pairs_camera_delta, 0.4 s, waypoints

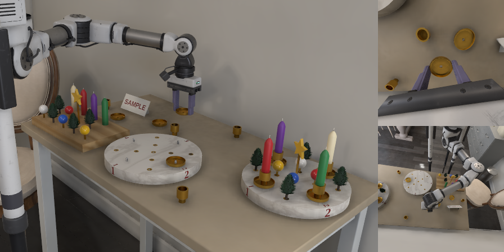R -19 -58 1523, -3 93 38, -80 -25 54, 53. Base. Camera 575, 5 -93 -37

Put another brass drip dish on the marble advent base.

position x=-7 y=+37 z=-144 rotation rx=-0.8 ry=-0.2 rz=+0.3 grip=-10 | base forward=+0 left=+0 turn_left=+0.0
